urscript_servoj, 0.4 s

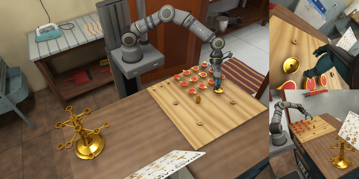R joints -63 57 -36 70 -9 52 85, 530 286 87, 0 -1 -100, 80 -59 0, 62, tips 13 2 104, 18 76 105, 3 77 105. Torso joints 592. Base. Camera 1013 -363 830, -66 24 -71, 44 89 -12
servoj([-1.1040, 1.0010, -0.6290, 1.2209, -0.1523, 0.9073, 1.4825])
rq_move(58)
set_thumb([0.013, 0.002, 0.104])
set_index([0.018, 0.076, 0.105])
set_middle([0.003, 0.077, 0.105])
set_torso([0.592])
set_base([0.000, 0.000, 0.0000])

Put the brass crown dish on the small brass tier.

servoj([-1.0906, 1.1212, -0.5978, 1.0573, -0.1305, 0.9625, 1.5235])
rq_move(59)
set_thumb([0.012, 0.001, 0.104])
set_index([0.018, 0.077, 0.105])
set_base([0.000, 0.000, 0.0001])
